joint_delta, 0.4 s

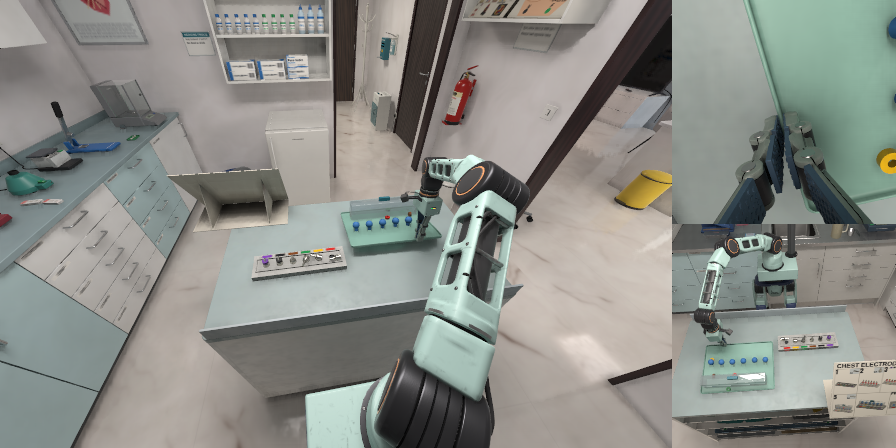R joints 41 65 29 57 -32 74 -102, 564 -304 931, -17 0 -99, 99 -1 -17, 3. Torso joints 430. Base. Camera 3 122 1572, 72 -11 -68, -16 -99 0

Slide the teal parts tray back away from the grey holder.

R549471501577495439488497 B500500500
